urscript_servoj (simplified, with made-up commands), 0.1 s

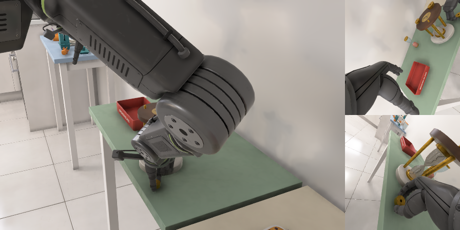R joints 32 54 -90 106 1 -30 57, 351 -158 14, 0 0 -100, 78 63 0, 21, tips 13 22 104, 19 55 105, 6 56 105, -8 36 47, -18 35 43. L joints 62 69 -91 133 27 -54 36, 431 210 229, 20 24 -95, -77 64 0, 81, tips 13 11 103, 20 -89 104, 5 -89 105, -8 -34 56, -18 -32 50. Torso joints 929. Base. Camera -127 -685 533, 65 63 -42, 70 -71 1
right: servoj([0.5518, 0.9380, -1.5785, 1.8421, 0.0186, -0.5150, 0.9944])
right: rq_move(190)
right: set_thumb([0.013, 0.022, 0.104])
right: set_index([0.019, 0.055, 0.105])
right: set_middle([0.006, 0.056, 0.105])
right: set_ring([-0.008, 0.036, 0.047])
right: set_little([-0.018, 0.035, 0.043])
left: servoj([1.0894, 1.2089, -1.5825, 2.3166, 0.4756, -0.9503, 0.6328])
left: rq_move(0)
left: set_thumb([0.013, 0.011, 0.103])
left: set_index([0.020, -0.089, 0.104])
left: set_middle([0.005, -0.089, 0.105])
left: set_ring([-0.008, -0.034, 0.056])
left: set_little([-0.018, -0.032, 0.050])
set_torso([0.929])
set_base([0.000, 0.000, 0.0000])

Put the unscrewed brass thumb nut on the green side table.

right: rq_move(233)
right: set_thumb([0.013, 0.023, 0.104])
right: set_index([0.019, 0.054, 0.105])
right: set_middle([0.006, 0.055, 0.105])
right: set_ring([-0.008, 0.035, 0.048])
left: set_thumb([0.013, 0.010, 0.103])
left: set_index([0.019, -0.089, 0.104])
left: set_ring([-0.008, -0.034, 0.055])
left: set_little([-0.017, -0.032, 0.050])
set_base([0.000, 0.000, 0.0001])
